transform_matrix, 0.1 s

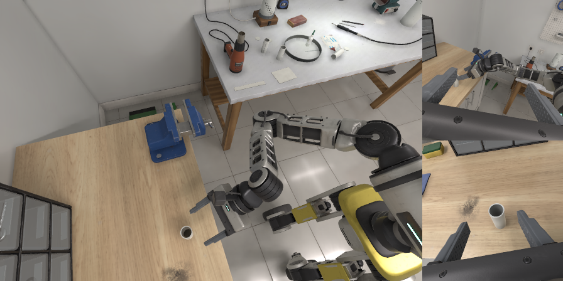R 524 -176 120, 76 13 -63, 17 -98 0, 77. L 304 87 372, 30 -93 -21, -95 -31 -1, 110. Camera 537 -122 715, -17 -43 -89, -95 30 3
right matrix: 0.623 0.175 0.763 0.524 0.112 -0.985 0.134 -0.176 0.774 0.002 -0.633 0.120; gripper: 0.077
left matrix: 0.057 -0.951 0.303 0.304 -0.203 -0.308 -0.929 0.087 0.977 -0.008 -0.211 0.372; gripper: 0.110

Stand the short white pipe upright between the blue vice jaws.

right matrix: 0.624 0.176 0.761 0.527 0.111 -0.984 0.137 -0.174 0.774 -0.001 -0.634 0.117
left matrix: 0.057 -0.952 0.302 0.304 -0.203 -0.307 -0.930 0.087 0.978 -0.008 -0.210 0.372
